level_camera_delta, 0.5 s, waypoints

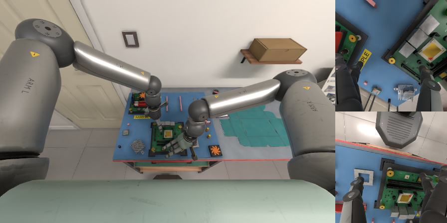R 85 614 198, -8 100 -2, -95 -8 -31, 126, tips 0 -74 146, 23 103 129, 0 73 147, -23 102 129. L -82 603 364, -7 99 8, 55 10 -83, 126, tips 0 75 145, 23 -102 130, 0 -73 147, -23 -103 129. Base. Head 0 54. Camera 692, 0 81 58, 100 0 0

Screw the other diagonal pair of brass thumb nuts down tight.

R500483500501433500469t500516500i500500501m500480500r500500500 L502493499494430507470t500483500i500500500m500519500r500500500 B501500500
